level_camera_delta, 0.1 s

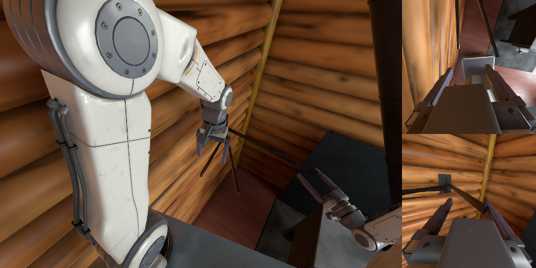R 467 565 374, -32 0 95, 95 -1 32, 80. L 44 438 362, 0 100 0, 94 0 -34, 80. Camera 1596, 1 67 74, 100 -1 0

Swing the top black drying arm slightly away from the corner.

R448499454500496501500 L500500500500500500500
